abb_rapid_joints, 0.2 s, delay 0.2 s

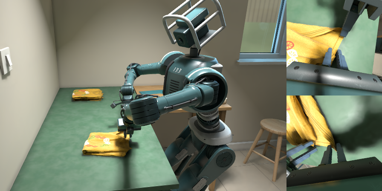R joints 71 49 -94 127 75 -60 82, 321 -78 22, -2 40 -92, -8 -91 -40, 16. L joints 90 33 -115 122 74 -39 5, 336 1 29, 1 -50 -86, -100 -5 1, 16. Torso joints 315. Base. Camera 436 1079 616, -15 -93 -33, -99 15 3
T_ROB_R: MoveAbsJ [71.0,49.1,-94.3,127.2,74.8,-60.2,82.3], vmax, fine, tool0;
T_ROB_R: g_MoveTo 15.5;
T_ROB_L: MoveAbsJ [90.2,33.2,-115.3,121.8,74.0,-38.5,5.3], vmax, fine, tool0;
T_ROB_L: g_MoveTo 15.9;
Set_torso [314.5];
Set_base [0.0,0.0,0.0];

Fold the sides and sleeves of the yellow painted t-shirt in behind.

T_ROB_R: MoveAbsJ [72.1,49.7,-93.7,128.2,75.9,-61.3,81.3], vmax, fine, tool0;
T_ROB_R: g_MoveTo 17.8;
T_ROB_L: MoveAbsJ [92.2,33.8,-114.3,123.5,75.6,-40.2,5.7], vmax, fine, tool0;
T_ROB_L: g_MoveTo 20.0;
Set_base [-0.2,0.1,0.0];
